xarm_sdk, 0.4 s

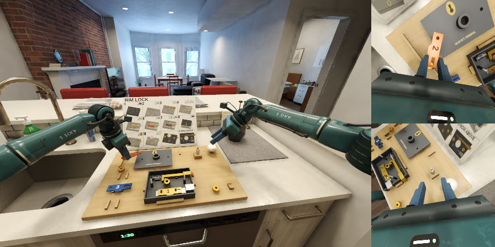R 619 -203 1047, 25 61 -75, 92 -39 -1, 39. L 609 183 1001, 18 -15 -97, -71 -70 -2, 23. Base. Camera 121 -12 1359, 90 -11 -41, -13 -99 0
right.set_servo_cartesian([619.3, -202.5, 1047.0, -179.6, -41.0, 67.0])
right.set_gripper_position(304)
left.set_servo_cartesian([609.2, 183.4, 1001.4, -178.6, -13.6, -45.7])
left.set_gripper_position(177)
base.move(0.0, 0.0, 0.0)

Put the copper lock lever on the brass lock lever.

left.set_servo_cartesian([590.6, 155.4, 1002.7, -179.2, -14.6, -28.1])
left.set_gripper_position(0)
